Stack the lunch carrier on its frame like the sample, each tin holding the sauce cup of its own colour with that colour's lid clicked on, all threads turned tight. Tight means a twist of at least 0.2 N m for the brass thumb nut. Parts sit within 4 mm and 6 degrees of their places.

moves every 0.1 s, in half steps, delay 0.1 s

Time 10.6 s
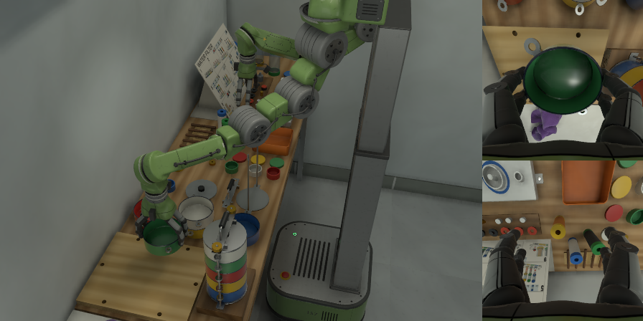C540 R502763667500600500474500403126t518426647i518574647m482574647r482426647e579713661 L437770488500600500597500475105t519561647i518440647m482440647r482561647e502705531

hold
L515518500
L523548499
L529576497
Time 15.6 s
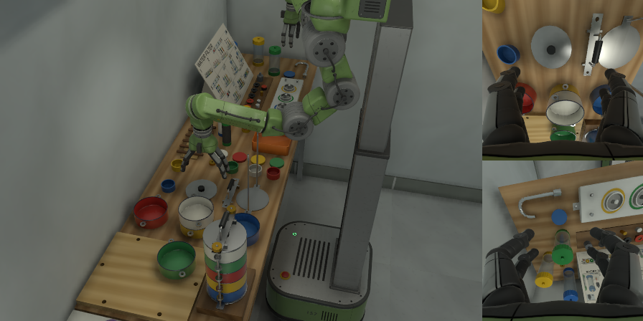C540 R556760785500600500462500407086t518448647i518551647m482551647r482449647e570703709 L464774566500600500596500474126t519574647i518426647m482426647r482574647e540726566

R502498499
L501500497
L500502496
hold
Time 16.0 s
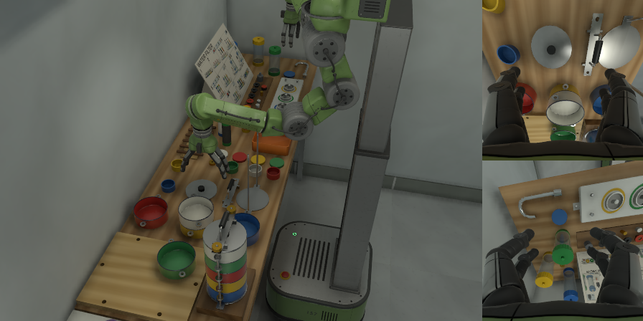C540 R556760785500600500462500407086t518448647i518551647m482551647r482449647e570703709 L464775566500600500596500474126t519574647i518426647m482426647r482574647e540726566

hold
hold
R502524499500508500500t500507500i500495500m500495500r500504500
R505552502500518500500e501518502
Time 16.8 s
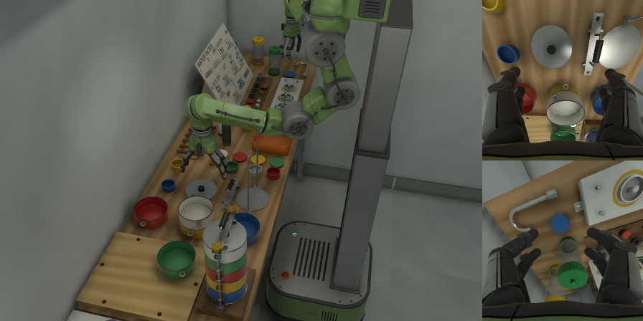C540 R557783787500600499440499420074t518455647i518545647m482545647r482455647e570711712 L464775566500600500596500474126t519574647i518426647m482426647r482574647e540725566

R505580502503526501500t500505499i500489499m500489499r500511499
R503550501503518501500t500500499i500499500m500499500r500501500
R502524499502510499500t500499500
hold
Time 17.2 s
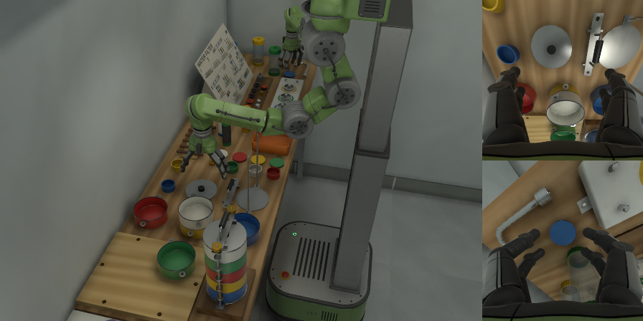C540 R558796788500600499429500430069t518456646i518542647m482542647r482458647e570714714 L464775566500600500596500474126t519574647i518426647m482426647r482574647e540725566

hold
R501498497
hold
hold
R501496497
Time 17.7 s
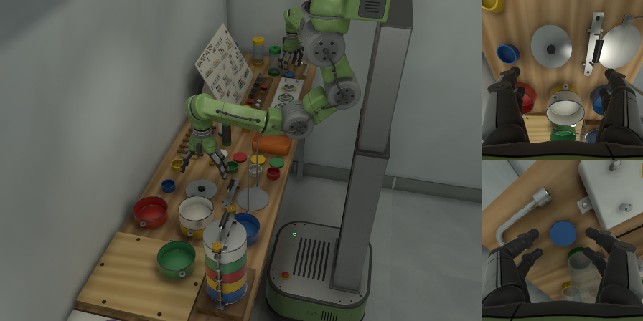C540 R558796787500600500429500430071t518456647i518543647m482543647r482456647e570714714 L464775566500600500596500474126t519574647i518426647m482426647r482574647e540725566

hold
hold
hold
R501516497t500505500i500495500m500495500r500505500
R499534498501498502500
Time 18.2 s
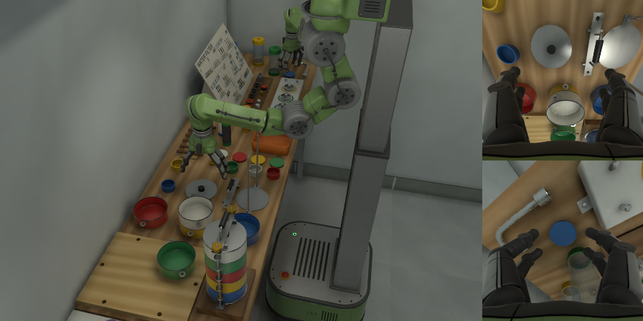C540 R558796788500600500429500430071t518456647i518543647m482543647r482456647e570714714 L464775565500600500596500474126t519574647i518426647m482426647r482574647e540725566

R497538499t500505500i500495500m500495500r500505500
R500534500t500504499i500495499m500495499r500505499
R501530497t500513498i500481497m500481497r500519497
R501522497t500503500i500495500m500495500r500505500
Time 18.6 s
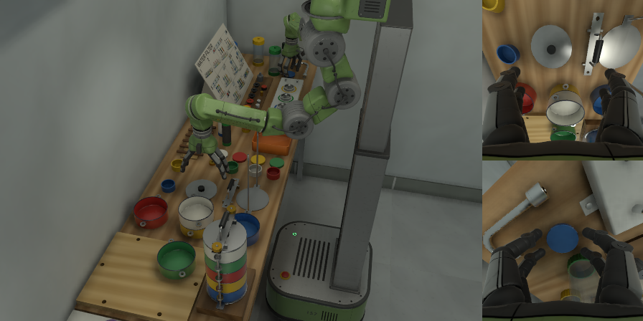C540 R557805788500600500430499429057t518463646i518536646m482536646r482464646e570715717 L464775566500600500596500474126t519574647i518426647m482426647r482574647e540725566

R501512497t500497501i500504501m500504501r500496501
Ri500509501m500509501r500492501
Rt500495501i500509501m500509501r500492501
Ri500509501m500508501r500493501
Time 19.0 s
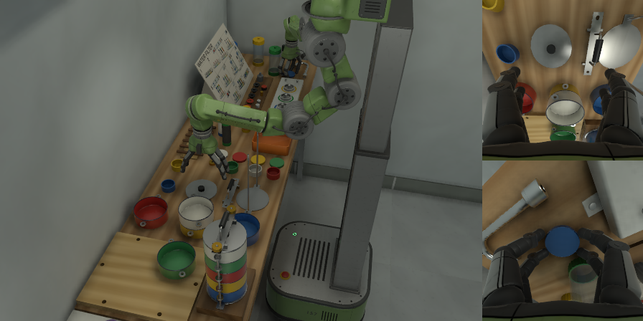C540 R557806788499600501430500429053t518464646i518533646m482534646r482466646e570715717 L464775565500600500596500474126t519574647i518426647m482426647r482574647e540725566

Rt500502500i500500501m500499501r500501501
R501506493t500505500i500496501m500496501r500504501
R503502492m500495500r500505500
Rt500505500i500495500m500495500
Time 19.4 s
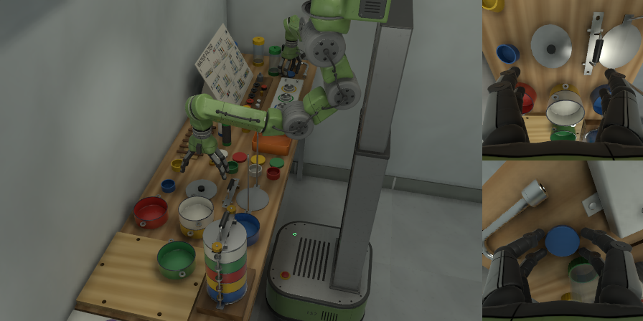C540 R557806788499600500430500429052t518467647i518535647m482535647r482464647e570715717 L464775565500600500596500474126t519574647i518426647m482426647r482574647e540725566

Rt500505500i500495500m500495500r500505500
Rt500505500i500495500m500495500r500505500
Rt500501500i500495500m500499500r500505500
Ri500495500r500505500
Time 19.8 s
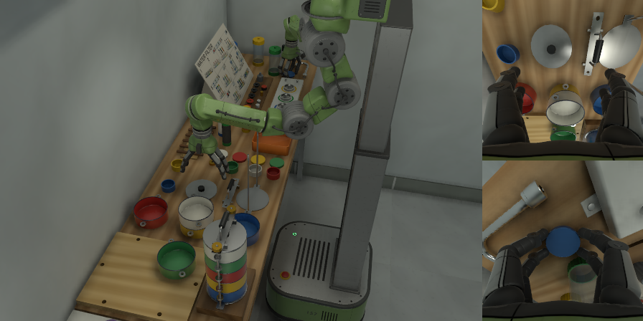C540 R557806788499600500430500429043t518471647i518531647m482532647r482469647e570715717 L464775565500600500596500474126t519574647i518426647m482426647r482574647e540725566

Rt500503499i500497499m500496499r500503499
Rt500508498i500492498m500490498r500508498
Ri500491498
R502498495 L499494498
R499474492 L493468488
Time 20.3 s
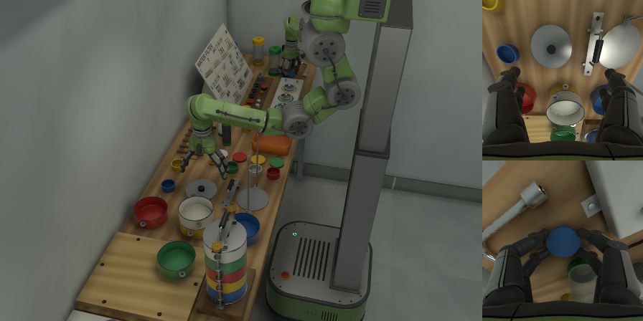C540 R557806787499600500430500429040t519473646i518529646m482531646r482471646e570716716 L464775565500600500596500474126t519574647i518426647m482426647r482574647e540724566

R491446482500502500500 L484438476
R470430458500506500500r500508499 L475408467
R449428430500510500500 L472394464
R438434413500512500500 L477406471
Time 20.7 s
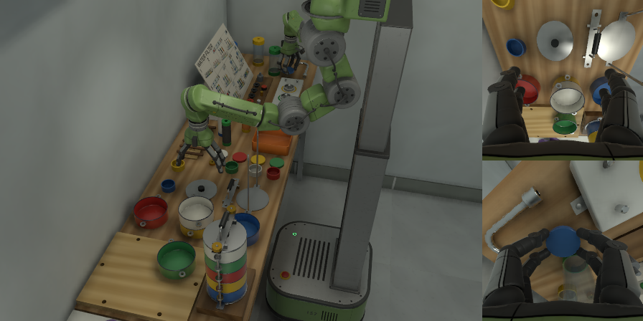C540 R553795782499600500427500431040t519473646i518529646m482531646r482471646e569718704 L460759561500600500596500474126t519574647i518426647m482426647r482574647e533716564

R434444408499512498500 L487432479
R431452407497510499500 L495464489
R431456407498508501500
R431460405 L502498499501500502500
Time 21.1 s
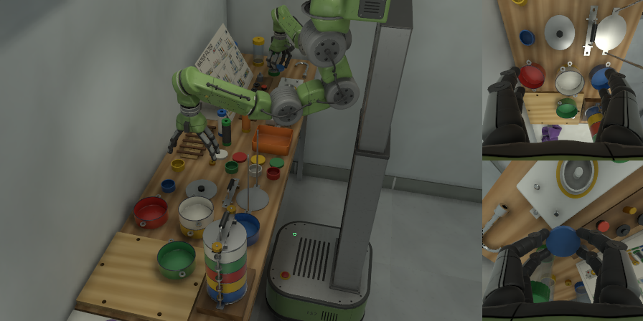C540 R538783762500600501422501437040t519473646i518529646m482531646r482471646e567720688 L457747557500600500596500474126t519574647i518426647m482426647r482574647e530709563

R431462405498504501500
R430464404
R429466402
R427468402
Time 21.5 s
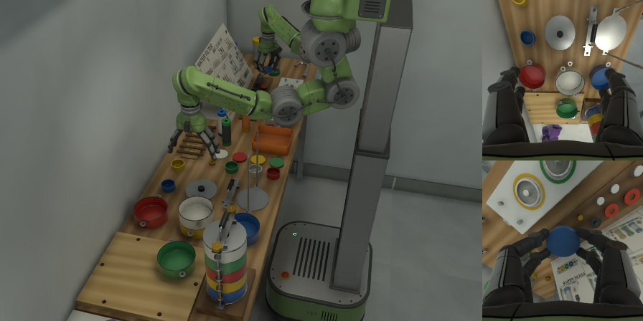C540 R522775742500600502421501439040t519473646i518529646m482531646r482471646e567721677 L457747557499600500596501474126t519574647i518426647m482426647r482574647e530710563

R428468404
R428468404
R430468404
R430468404
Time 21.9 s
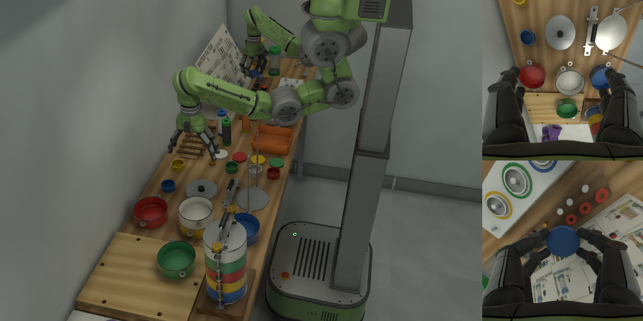C540 R506769721500600501421501439040t519473646i518529646m482531646r482471646e565720672 L457747557499600500596501474126t519574647i518426647m482426647r482574647e530710563

R432468409
R446474427
R463482448
R482490473
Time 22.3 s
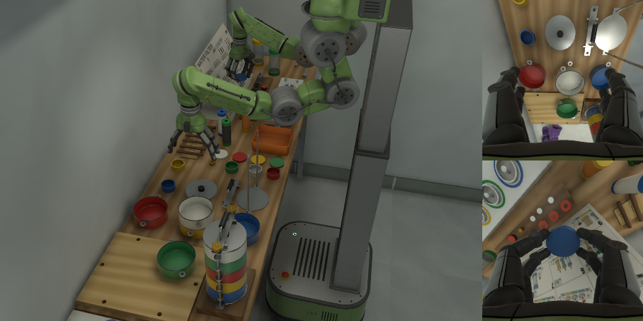C540 R493763704500600501421501439040t519473646i518529646m482531646r482471646e560718670 L457747557499600500596501474126t519574647i518426647m482426647r482574647e530710563

L503498501
R502498499
hold
hold
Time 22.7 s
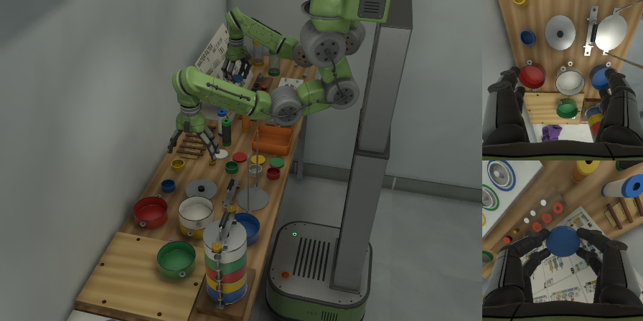C540 R492762702500600501421500439040t519473646i518529646m482531646r482471646e560718670 L457747557499600500596501474126t519574647i518426647m482426647r482574647e530710563

hold
hold
R501500502
hold
hold
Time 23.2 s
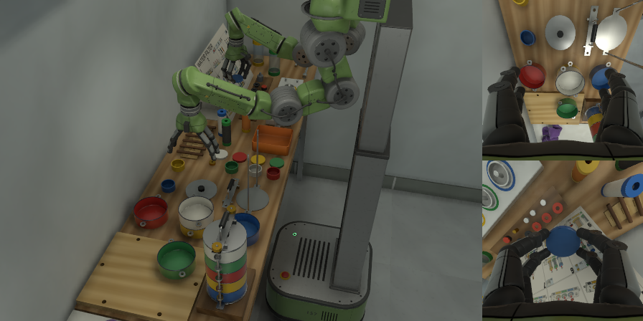C540 R491762702500600500421500439040t519473646i518529646m482531646r482471646e560718670 L457747557499600500596501474126t519574647i518426647m482426647r482574647e530710563

hold
R504498500 B501502500
B501507500
B500515500
B500524500
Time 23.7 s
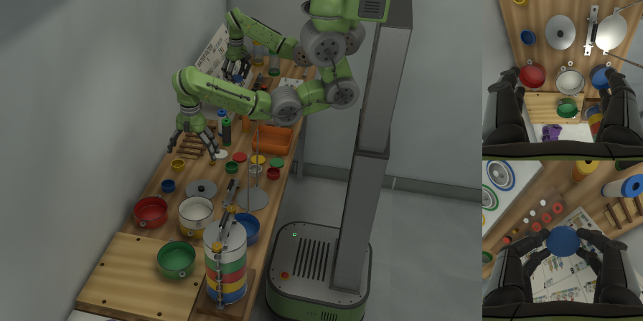C540 R491762701500600500421500439040t519473646i518529646m482531646r482471646e559718667 L456747556499600500596501474126t519574647i518426647m482426647r482574647e529710561

B500532500
B500538500
B500545500
B500550500
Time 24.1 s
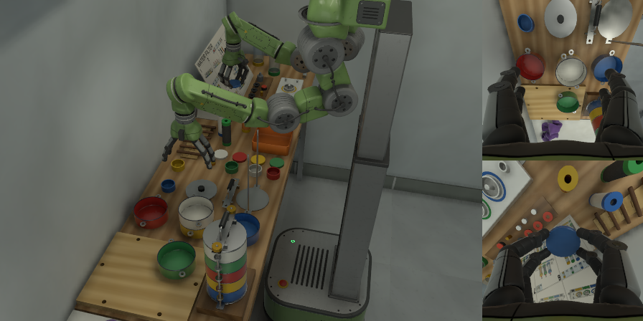C540 R487762686500600500421500439040t519473646i518529646m482531646r482471646e555718651 L452747541499600500596501474126t519574647i518426647m482426647r482574647e525710545

B500554500
B500558500
B500561500
B500562500
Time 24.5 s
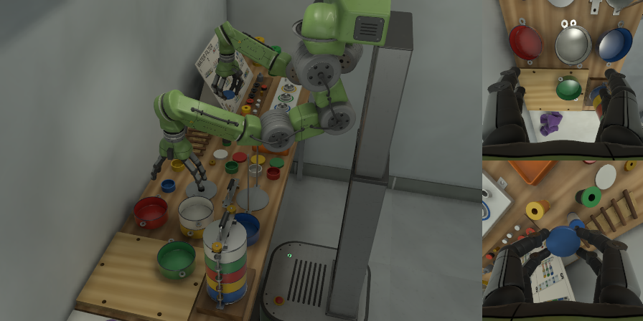C540 R481762663500600500421500439040t519473646i518529646m482531646r482471646e548718627 L446747518499600500596501474126t519574647i518426647m482426647r482574647e518710521

B500561500
B500561500
B500560500
B500558500
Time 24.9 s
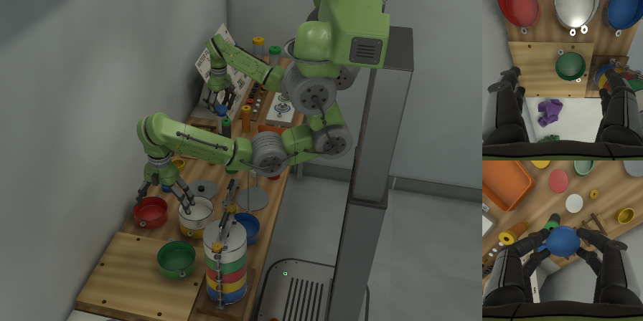C540 R474762636500600501421500439040t519473646i518529646m482531646r482471646e541718601 L439747491499600500596501474126t519574647i518426647m482426647r482574647e511710495

B500553500
B500548500
B500542500
B501536500
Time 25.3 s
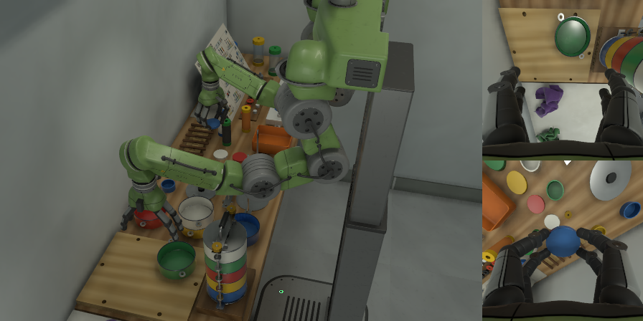C540 R468762614500600501421500439040t519473646i518529646m482531646r482471646e536718581 L433747469499600501596501474126t519574647i518426647m482426647r482574647e506710474

B501529500
B500522500
B500514500
R503500503 B500506500
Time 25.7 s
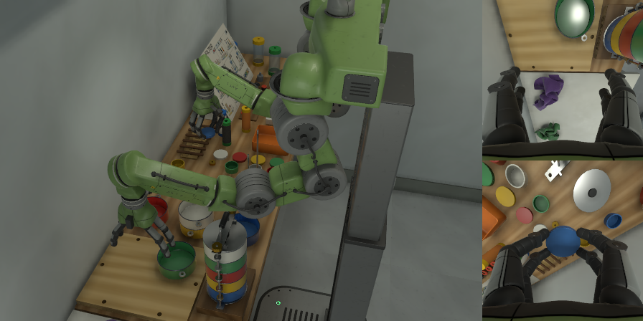C540 R465762603500600501421500439040t519473646i518529646m482531646r482471646e533718571 L430747458499600500596501474126t519574647i518426647m482426647r482574647e503710464

hold
hold
hold
hold
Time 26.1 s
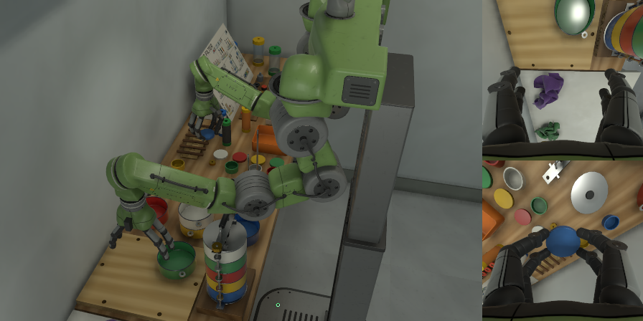C540 R465762603500600500421500439040t519473646i518529646m482531646r482471646e533718571 L430747458499600500596501474126t519574647i518426647m482426647r482574647e503710464

hold
R474498478
R443500461
R418506448
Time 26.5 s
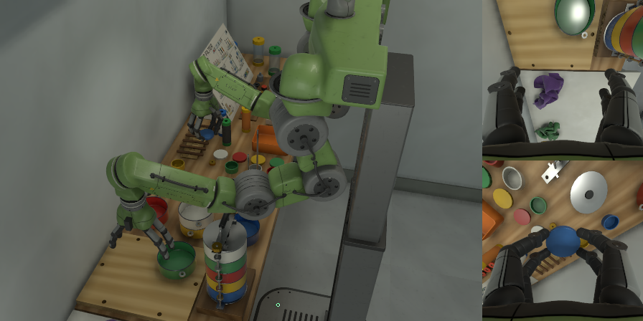C540 R461762600500600500421500439040t519473646i518529646m482531646r482471647e528718571 L430747458499600500596501474126t519574647i518426647m482426647r482574647e503710464

R406516439
R406540441
R417566446
R431588453
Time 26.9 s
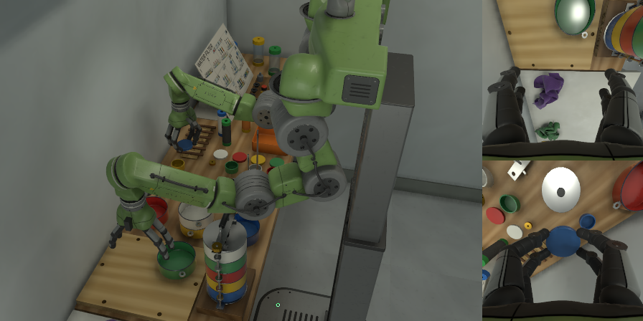C540 R441769588501600501421501439040t519473646i518529646m482531646r482471647e513719570 L430747458499600500596501474126t519574647i518426647m482426647r482574647e503710464

R445596460i501492499m501491498r501508498
R461582473
R475558482
R490530491
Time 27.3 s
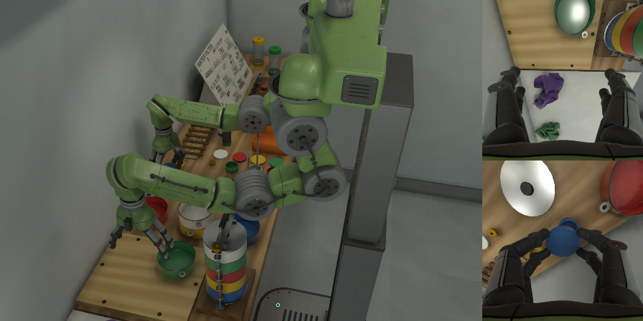C540 R429787580501600501421501439040t519473646i518529647m482531646r482471646e505721568 L430747458499600500596501474126t519574647i518426647m482426647r482574647e503710464

R499510498499500503500
hold
hold
hold
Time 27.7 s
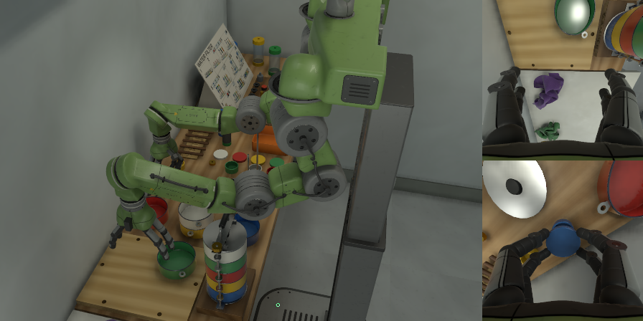C540 R428790580500600500421500439040t519473646i518529647m482531646r482471646e505721568 L430747458499600500596501474126t519574647i518426647m482426647r482574647e503710464

hold
hold
R503498503
hold
hold
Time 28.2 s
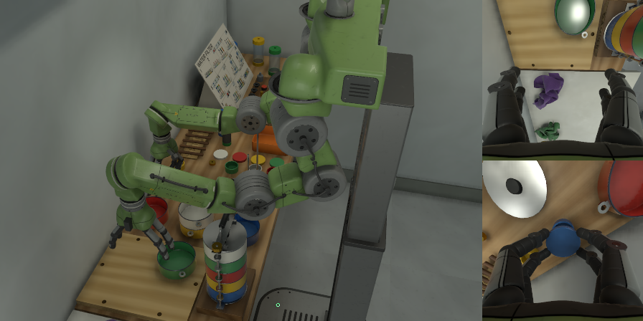C540 R428790580500600500421500439040t519473646i518529647m482531646r482471646e505721569 L430747458499600500596501474126t519574647i518426647m482426647r482574647e503710464

hold
R503520501
R501540502
R501544502
R501536502
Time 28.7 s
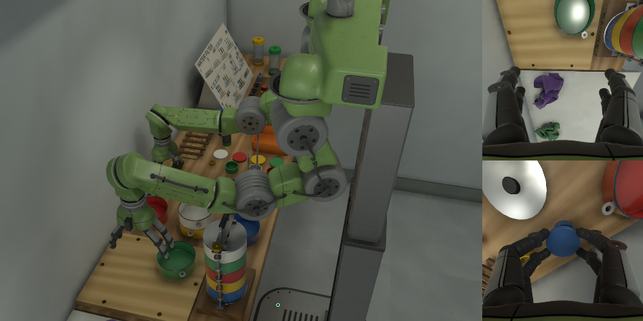C540 R428795580500600500421500439040t519473646i518529647m482531646r482471646e504722569 L430747458499600500596501474126t519574647i518426647m482426647r482574647e503710464

R503528501
R504520500
R502510499
hold
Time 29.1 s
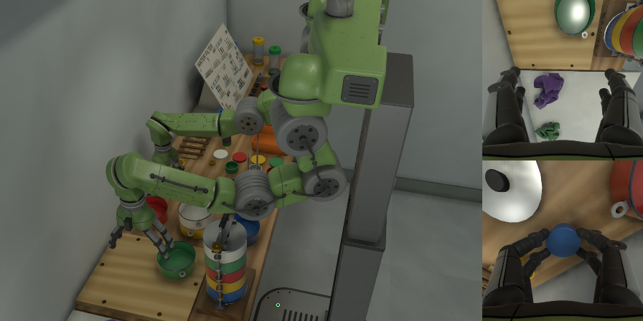C540 R428800580500600500421500439040t519473646i518529646m482530646r482471646e503722569 L430747458499600500596501474126t519574647i518426647m482426647r482574647e503710464

Rt499506499i501493499m501492499r501509498
hold
Rt499508498i501491498m501490498r501511497
R504506498t500513496i501483495m501482495r501519494
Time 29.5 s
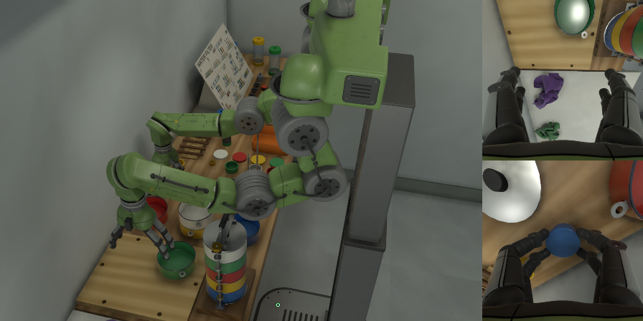C540 R428801580499600500421500439040t518472647i518528646m482530646r482471646e503722569 L430747458499600500596501474126t519574647i518426647m482426647r482574647e503710464

R505504496t500517495i501478494m501477494r501524492
R505506496i501479494m501477494r501524492
R503508497i501479494m501478494r501524492
R504510498i501479494m501478494r501524492
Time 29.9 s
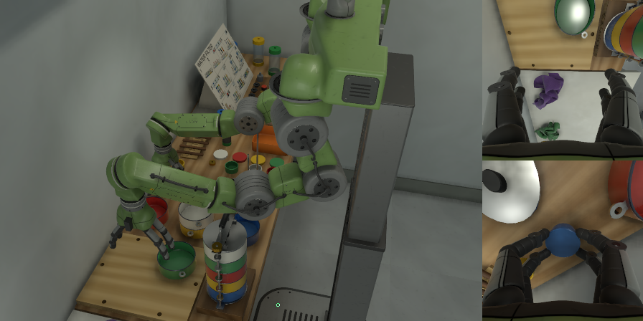C540 R428801580499600500421499439038t519473646i518527646m482529646r482472646e503722569 L430747458499600500596501474126t519574647i518426647m482426647r482574647e503710464

R506512498
R506514500i501478494m501477494r501521494
R506518500
R506520500i501478493m501477494r501522494
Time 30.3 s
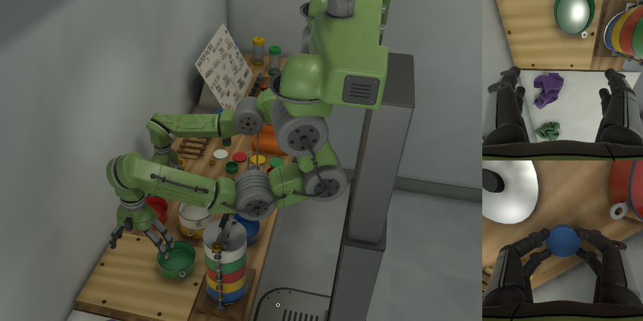C540 R427802580499600501421500439039t519474646i518528646m482529646r482472645e502722569 L430747458499600500596501474126t519574647i518426647m482426647r482574647e503710464

R506520500
hold
hold
R506500500t499515496i500479494m500479494r500520495
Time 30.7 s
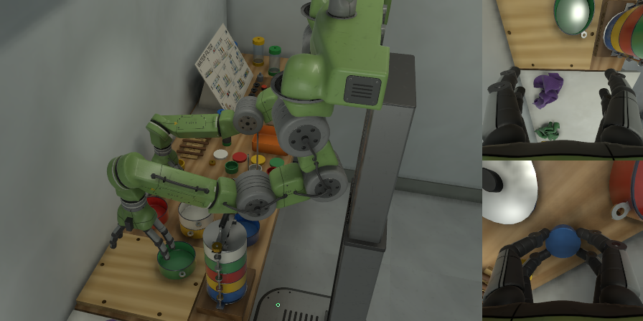C540 R427802580499600501421500439038t519474646i518528646m482529646r482472645e502722569 L430747458499600500596501474126t519574647i518426647m482426647r482574647e503710464

R506482500t499512496i500482495m500482495r500517496
R504462498t499511497i500485496m500484496r500514497
R504448498t499507498i500491498m500491498r500508498
R504450500
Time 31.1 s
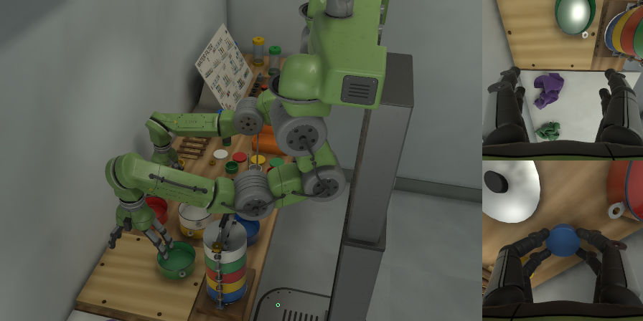C540 R427797579500600500421500439039t519473646i518528646m482529646r482472646e504722568 L429747458500600500596500474126t519574647i518426647m482426647r482574647e503710464

R504462500
R502478499
hold
hold
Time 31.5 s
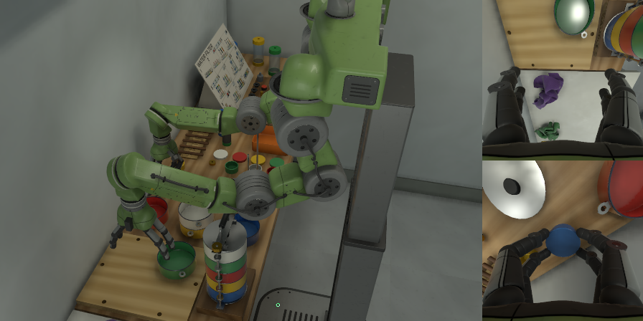C540 R428790579500600500421500439040t519473646i518529646m482530646r482471646e504721568 L430747458499600500596501474126t519574647i518426647m482426647r482574647e503710464

R503500501
hold
hold
R525482481
